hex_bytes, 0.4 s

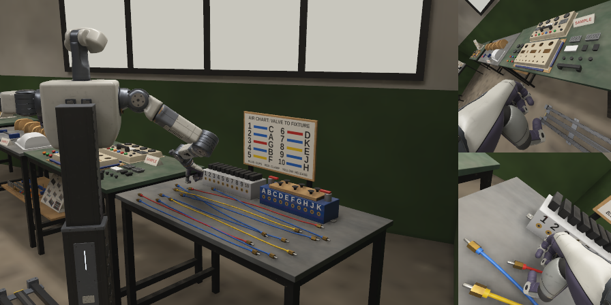R -197 685 2218, -8 99 7, 69 1 72, 15, tips 17 26 107, 17 68 108, 6 44 74, -10 40 66, -21 39 59. L -925 412 2175, 0 100 0, 15 0 -99, 15, tips 17 -25 106, 17 -68 107, 6 -44 74, -10 -40 66, -21 -39 60. Base. Camera 728, 0 22 97, 100 0 0

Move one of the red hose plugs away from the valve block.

8948089C88417FE565D77800800800800800800800800800800800800800800800800800800800800800D50800800800800800800800800800800800800800800800800800800
